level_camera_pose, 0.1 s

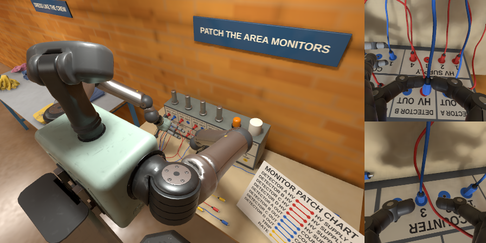R 57 984 820, 22 80 55, -84 -12 52, 27, tips 0 -23 129, 23 102 130, 0 22 130, -23 102 130. L -151 874 883, 29 87 41, -80 -1 60, 8, tips 0 17 131, 23 -77 146, 0 -9 132, -23 -86 142. Base. Camera 1071, -6 68 73, 100 9 0
R514746455522580555416488552027t500500500i500500500m500500500r500500500 L462718471529587541420499560008t500500500i500500500m500500500r500500500 B500500500

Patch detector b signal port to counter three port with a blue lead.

R512737450524580554418488555027i500501499m500500501r500501499 L465719469524589539420495560000t500489494m500517488r500499499
